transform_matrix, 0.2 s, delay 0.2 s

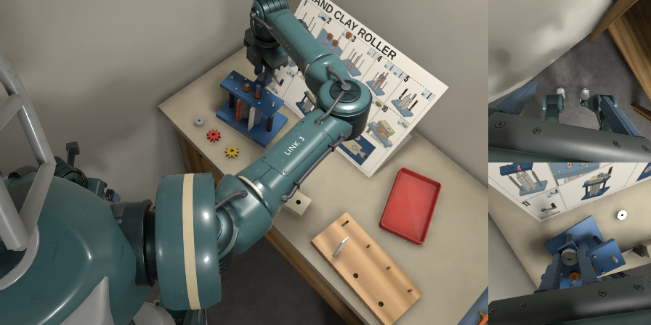R 538 -380 162, 0 0 -100, -86 -51 0, 27. L 295 62 22, 17 -3 -98, -21 -98 0, 110. Base. Camera -110 -255 981, 44 -6 -89, -8 -100 3
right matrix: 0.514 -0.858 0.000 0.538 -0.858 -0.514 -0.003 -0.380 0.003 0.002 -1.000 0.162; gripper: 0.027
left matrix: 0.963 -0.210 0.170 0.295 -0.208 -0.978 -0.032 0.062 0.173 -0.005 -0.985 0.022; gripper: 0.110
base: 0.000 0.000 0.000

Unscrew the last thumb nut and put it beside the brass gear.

right matrix: 0.993 -0.117 -0.002 0.539 -0.117 -0.993 -0.001 -0.380 -0.002 0.001 -1.000 0.162; gripper: 0.022
left matrix: 0.963 -0.210 0.170 0.295 -0.208 -0.978 -0.030 0.062 0.172 -0.006 -0.985 0.021
